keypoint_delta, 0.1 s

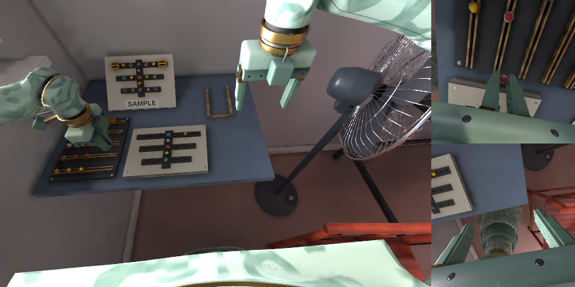R 101 263 282, 0 100 0, 100 0 8, 90. L -339 450 297, 1 100 1, -8 -1 100, 11. Base. Camera 505, 0 83 55, 100 0 0

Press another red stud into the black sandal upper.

R500500500 L550500517501499490499499512 B500500500
